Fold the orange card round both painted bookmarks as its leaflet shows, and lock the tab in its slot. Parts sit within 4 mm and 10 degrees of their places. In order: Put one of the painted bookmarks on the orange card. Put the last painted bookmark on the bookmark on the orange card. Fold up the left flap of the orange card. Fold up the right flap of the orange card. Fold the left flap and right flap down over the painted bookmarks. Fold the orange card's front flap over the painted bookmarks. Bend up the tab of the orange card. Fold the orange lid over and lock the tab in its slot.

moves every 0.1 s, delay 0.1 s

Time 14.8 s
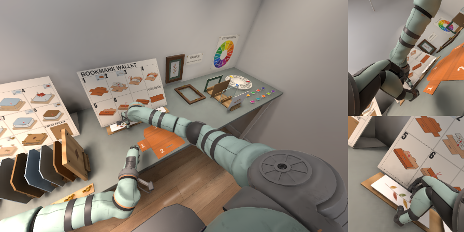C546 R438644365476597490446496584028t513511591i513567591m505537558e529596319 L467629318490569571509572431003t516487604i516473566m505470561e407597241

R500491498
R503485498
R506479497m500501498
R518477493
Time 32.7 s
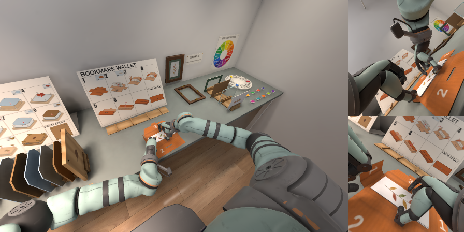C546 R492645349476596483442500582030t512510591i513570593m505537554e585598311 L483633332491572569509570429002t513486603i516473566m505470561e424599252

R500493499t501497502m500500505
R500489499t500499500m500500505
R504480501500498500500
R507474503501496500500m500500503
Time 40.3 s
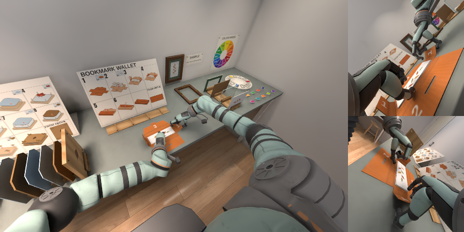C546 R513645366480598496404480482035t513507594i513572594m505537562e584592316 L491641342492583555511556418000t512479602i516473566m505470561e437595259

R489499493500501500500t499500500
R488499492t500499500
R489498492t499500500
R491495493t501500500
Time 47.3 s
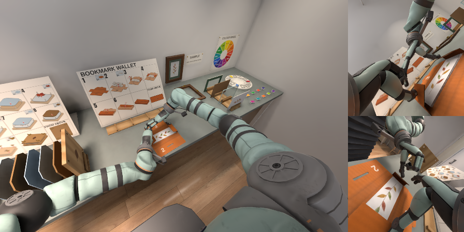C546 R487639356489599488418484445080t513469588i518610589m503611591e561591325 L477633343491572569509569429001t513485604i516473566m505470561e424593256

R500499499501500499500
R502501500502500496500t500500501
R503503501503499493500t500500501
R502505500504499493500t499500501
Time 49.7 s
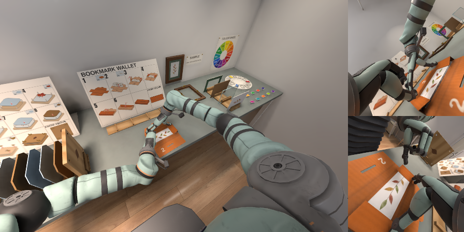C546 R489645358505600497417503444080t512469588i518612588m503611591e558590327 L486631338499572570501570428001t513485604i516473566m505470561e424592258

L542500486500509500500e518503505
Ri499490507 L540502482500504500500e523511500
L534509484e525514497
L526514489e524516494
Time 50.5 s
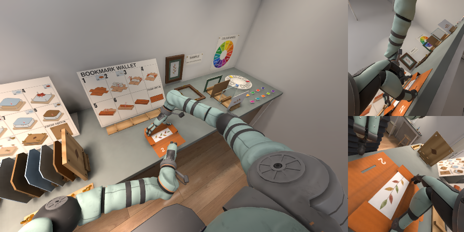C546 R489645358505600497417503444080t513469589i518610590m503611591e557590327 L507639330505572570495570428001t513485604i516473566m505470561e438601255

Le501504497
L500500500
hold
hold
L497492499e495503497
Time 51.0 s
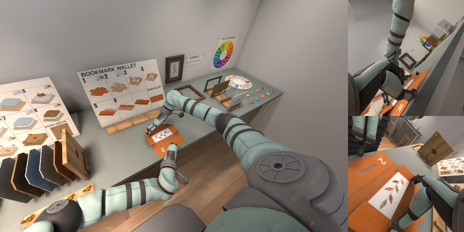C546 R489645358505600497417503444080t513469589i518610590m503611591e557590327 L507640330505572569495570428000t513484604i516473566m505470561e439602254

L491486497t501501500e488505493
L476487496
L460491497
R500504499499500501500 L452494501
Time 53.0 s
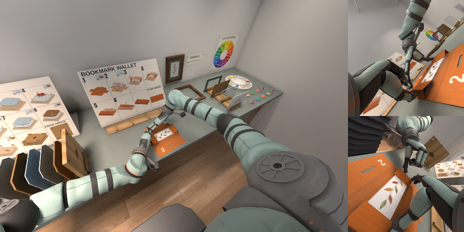C546 R489644357500600494418497443080t513469589i518610590m503611591e558591326 L478637341505572569495570428002t512486604i516473566m505470561e419595252

hold
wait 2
L500500500
hold
hold
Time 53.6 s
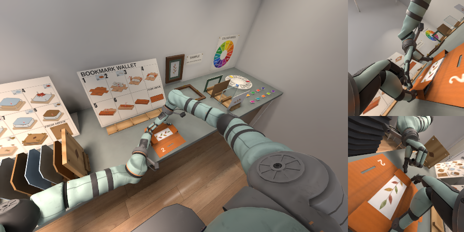C546 R489644357500600494418497443080t513469589i518610590m503611591e558591326 L478637341505572569495570428001t512486604i516473566m505470561e419595252

hold
L499499499
L498500498
R500502498499500501500 L497500497
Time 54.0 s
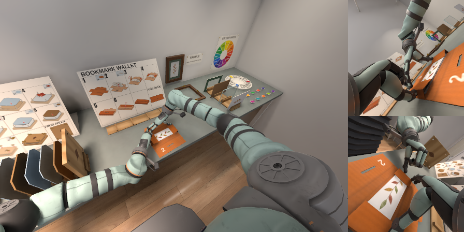C546 R489644357500600494418497443080t513469589i518610590m503611591e558591326 L477637341505572569495570428001t513485604i516473566m505470561e418595252

R500503498499500500500 L497500497
R500504499500500500500
R500504499500500500500
R500504498500500500500
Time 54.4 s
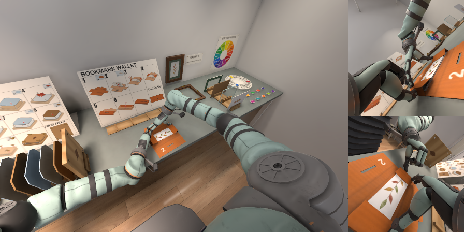C546 R489645357503600496418500443080t513469589i518610589m503611591e558590326 L476638341505572569495570428001t513486604i516473566m505470561e417595252

R500505498500500500500i499500500
R501505498500500499500i499499501
Re498499501
Ri499496503
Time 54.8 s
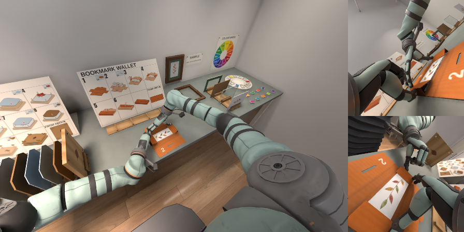C546 R489645357504600497418502443080t513469589i518614587m503611591e558590327 L476638341505572569495570428002t513486604i516473566m505470561e417595252

Ri500495504
Rt500501501i499494505
hold
Ri499493506
Rt501501501i500492506 L499498496
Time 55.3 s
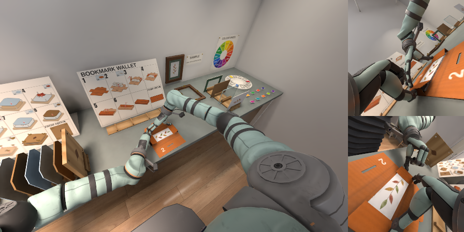C546 R489645357504600496418501443080t513469588i518613587m503611591e558590327 L476638341505572569495570428002t513486604i516473566m505470561e417595252

L499497491
Ri500491506 L503495482500499500500e494502494
L511493474e496506493
Ri499491506 L526492476e508510496
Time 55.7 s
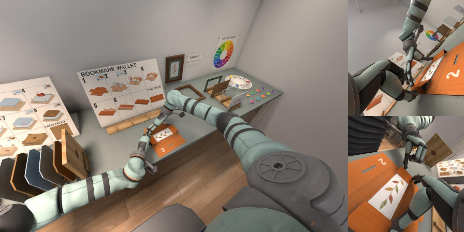C546 R489645357503600496418500443080t513468588i518612589m503611591e558590327 L477636335504572569496570428002t513486604i516473566m505470561e415597249

Rt501501502 L538494483e522513501
Ri499491506 L545496491e532513505
L546498496e536511507
L543501500e538508508
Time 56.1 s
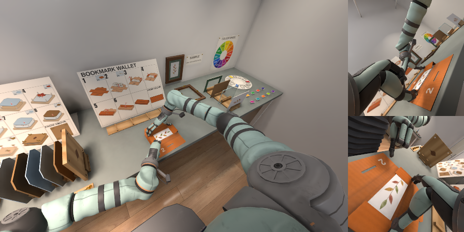C546 R489645357503600496418500443080t513469589i517609590m503611591e558590327 L494635329504572569496570428002t513486604i516473566m505470561e428603251

Rt501501501i500495503 L536505503e535505506
R499505498i500499501 L522509503
Ri500499500 L508511501
Ri500501499 L501508499
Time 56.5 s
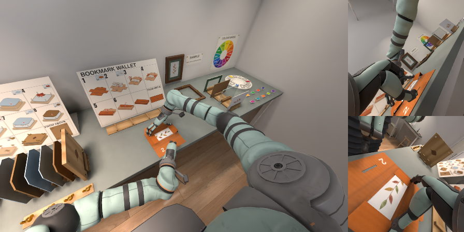C546 R489645357504600496418501443080t514469589i518605593m503611591e557589327 L507638330504572569496570428002t513486604i516473566m505470561e439605252

Rt500501501i500501499 L499504499
Ri500502499 Lt500501500
Ri500503499
Rt501501501
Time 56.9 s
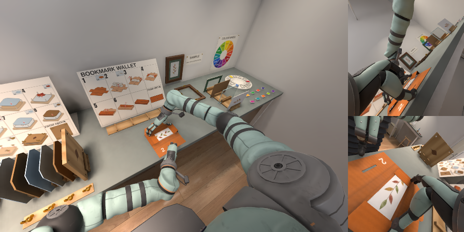C546 R489645358504600497418502443080t514469589i518607591m503611591e557590327 L507640330504572569496569428000t513484603i516473566m505470561e439605252

Rt502501501i500502499
Ri500503498
Rt503501501 L498500500
Ri500503498 L497500501
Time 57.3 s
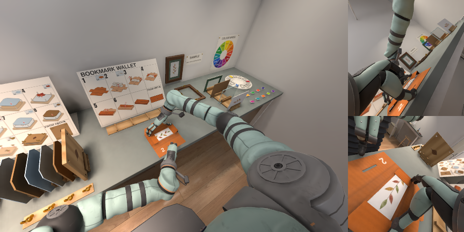C546 R489645358505600497418502443080t514469588i518609591m503611591e557590327 L507640330504572569496569428000t513484603i516473566m505470561e439605252

Rt503501502i500502499 L497500502
Rt503501502 L497499503
L497499503
Rt502501502 L497499503
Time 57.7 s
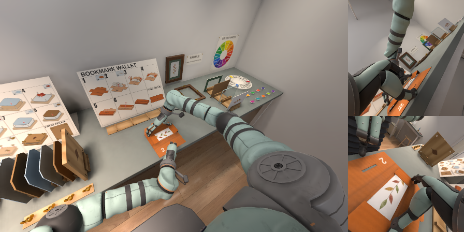C546 R489645357505600497418502443080t515468588i518612589m503611591e557589327 L507640331504572569496569428000t515484603i516473566m505470561e439605252

Rt502502502i500499500 L497497502
Rt501502502 L497494502
Ri500498501 L498491502
L498490501
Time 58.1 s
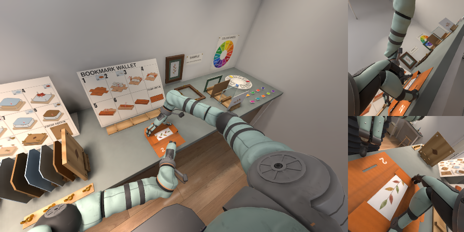C546 R489645357505600497418503443080t515468588i517612588m503611591e557589327 L506638331504572569496569428004t515488604i516473566m505470561e438604252

L497489501
Rt500502503i501498502 L497490503e495493505
L496490503t498498500
Ri501497502 L496491504
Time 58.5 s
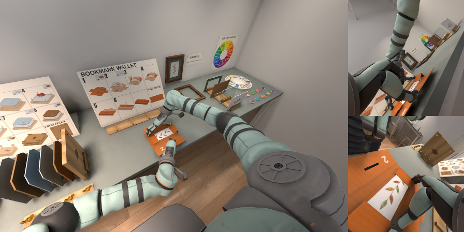C546 R489645357505600497418503443080t514468589i517611589m503611591e557589327 L506634332505572569496569428005t515490604i516473566m505470561e436602254

Rt500502502 L496492505
Ri501498502 L496492505
Rt500502502 L495492506
L495492506
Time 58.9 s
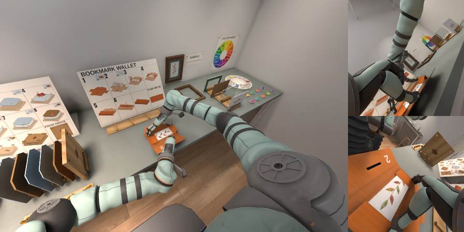C546 R489645358505600497418503443080t514468589i517610590m503611591e557589327 L504631334505572569496569428008t515492604i516473566m505470561e435601255

Rt500502502i502498501 L494493507t498495500
L494494508
L497497503
L503503495
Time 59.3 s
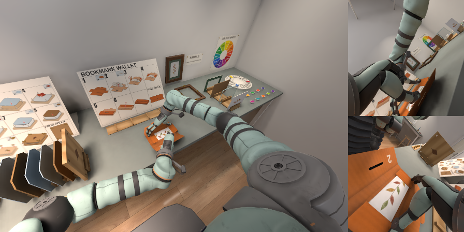C546 R489645358505600497418502443080t513469589i518610590m503611591e557590327 L503628336505572569496569428007t516492604i516473566m505470561e434599256

Rm501500500 L508509489e505505496
L509513486501501500500
L508515486
L506515489
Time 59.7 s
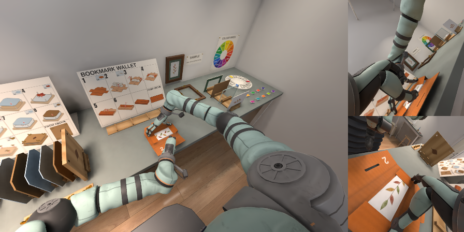C546 R489645357505600497418503443080t514469589i519610590m504611591e557590327 L506633331505572569495570428003t514487604i516473566m505470561e437603253

L504510494
Ri500499501 L502504497
hold
Rt500503503
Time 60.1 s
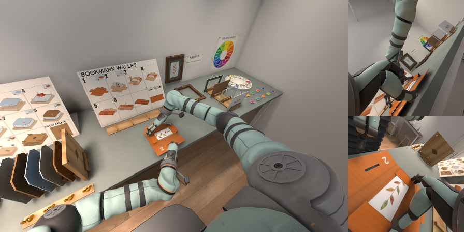C546 R489645357505600497418503443080t513469589i518610590m504611591e557590327 L508637329505572570495570428003t514487604i516473566m505470561e438605252

hold
R501502498499500502500
R501501498498500503500i500499502
R500499498497500504500
R500498498496501505500
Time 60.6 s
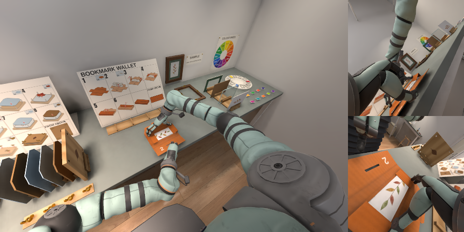C546 R489645357503600496418501443080t513469589i518610590m504611591e558590327 L508637329505572569495570428003t514487604i516473566m505470561e438605252

R500498499496502505500i499499500
R499500499498502503500i500500499
R498501498499503502500
R497501498i500501499
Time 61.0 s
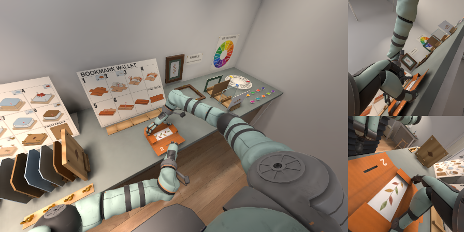C546 R489644357500600494417496445080t513469589i518609591m504611591e558590326 L508637329505572569495570428003t514487604i516473566m505470561e438605251

R498501499499502502500
hold
hold
Rt501502502
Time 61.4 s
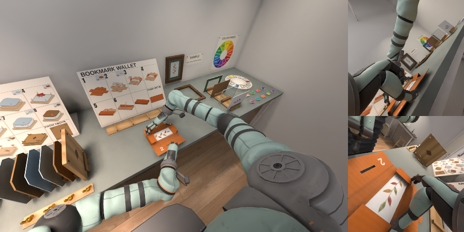C546 R488644358499600494415496447080t513469589i518610590m504611591e558590326 L508637329505572569495570428003t514487604i516473566m505470561e438605251

L499497500
L497493501500501500500
L494490504499501500500
L488491509496497500500
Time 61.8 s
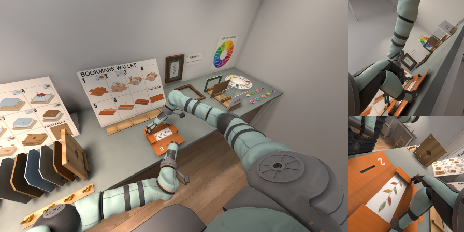C546 R488644358499600494415496447080t513469589i518610590m504611591e558590326 L507635330505572569495569428003t514487604i516473566m505470561e436603252

L482494515493493500500e498492507
L477497520491490500500e501491508
L475499522490489500500e502487511
L477502520493491500500e501483514
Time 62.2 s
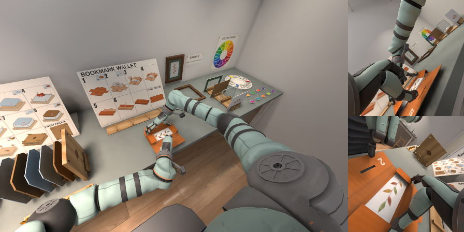C546 R488644358499600494415496447080t514469589i518610590m504611591e558590326 L498634337498579561503561421003t514487604i516473566m505470561e436599256

L481506517496494500500e501483513
L487510511e502488509
R500500498 L493511505499499500500e504495504
R499497498 L497510501e505501501
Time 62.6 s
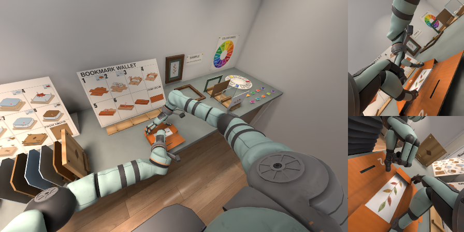C546 R488644357499600493415496447080t514469589i518610590m504611591e559590326 L491638343494583556509556418003t514487604i516473566m505470561e436594259

R500493500499499503500 L499509499e504502500
R502489501498499505500 L499507499
R504488503497500507500t500501500 L499506500
R507491505497500506500t499499499
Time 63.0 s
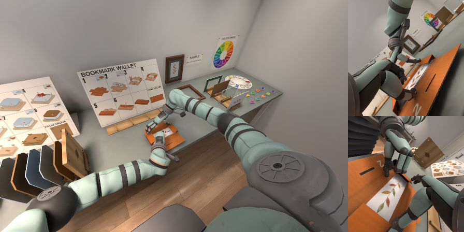C546 R488641358494599492416491446080t514470590i518610590m504611591e560590327 L491641344494583556509556418000t514481603i516473566m505470561e437595260

R509494506498500505500
R510498507498500505500
R510500507498500504500
R509501506498500504500t500499499
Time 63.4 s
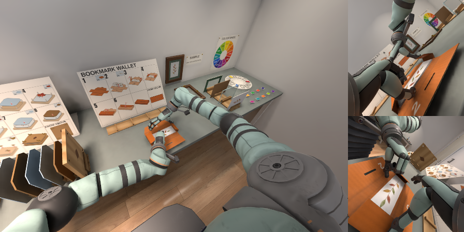C546 R492640361486598488417482447080t513469590i518610590m504611591e561590326 L491641344494583555509556417000t513480602i516473566m505470561e437595260

R508501504498500504500
R504500502
hold
hold
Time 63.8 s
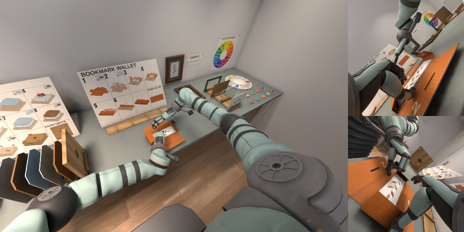C546 R495640363482597486418477447080t513469589i518610590m504611591e561590326 L491641344494583555509556417000t513480602i516473566m505470561e437595260

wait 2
R500499500
R500499501
L499503501
hold
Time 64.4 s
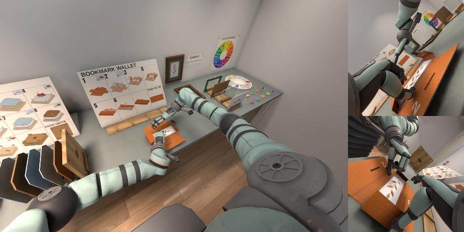C546 R495640363482597486418478447080t513469589i518610590m504611591e561590326 L491641344494583555509556417000t514480602i516473566m505470561e437595260

hold
R499499500498501504500
R498499500496501508500
R496498498496500508500
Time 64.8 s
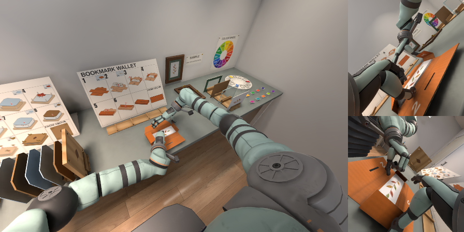C546 R494640363476596483419471449080t513469589i518610590m504611591e560591326 L491641344494583555509556417000t514480602i516473566m505470561e437595260

R495496497497500505500
R495495496
R495495496500500501500
R495496496t499500500
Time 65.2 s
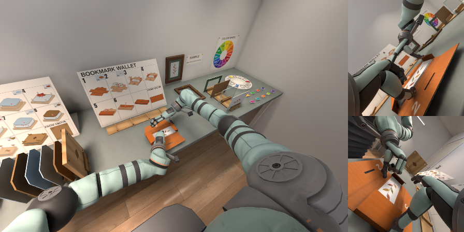C546 R492639362472594481421466450080t513468589i518610590m504611591e560592325 L491641344494583555509556417000t514480602i516473566m505470561e437595260

R494497496
R495498496
R495499496
R496499497t500501501
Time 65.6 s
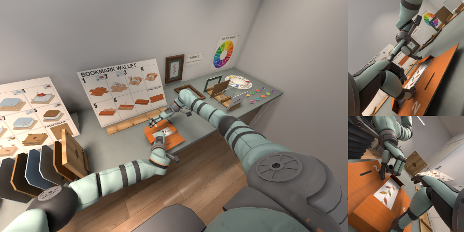C546 R490638360472594481421466450080t512468589i518610590m504611591e560593325 L491641344494583555509556417000t514480602i516473566m505470561e437595260

R497499498
hold
hold
hold
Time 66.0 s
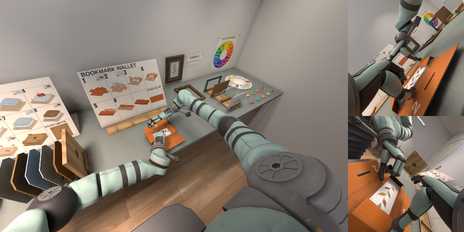C546 R489638360472594481421466450080t513469589i518610590m504611591e560593325 L491641344494583555509556417000t514480602i516473566m505470561e437595260

R499500499
R498500498500500499500
R499499498502500496500t500500499
R499498499503499493500
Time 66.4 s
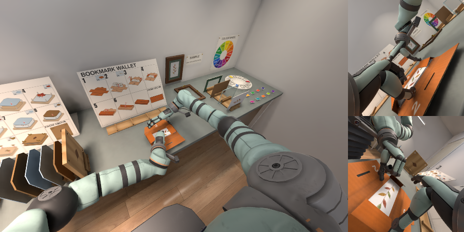C546 R489638360474595482420469449080t513469589i518610590m504611591e560593325 L491641344494583555509556417000t514480602i516473566m505470561e437595260

R498499499504499491500
R497501498506499489500
R496503497506500488500t500500501
R496505496506500488500
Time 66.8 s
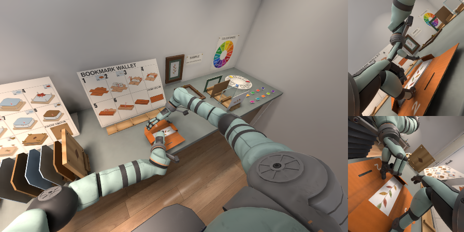C546 R488640359490599489417486447080t513469588i518610590m504611591e559590327 L491641344494583555509556417000t514480602i516473566m505470561e437595260

R497506497505500489500
R498505499504500491500
R499504499504500493500
R499503499503500494500
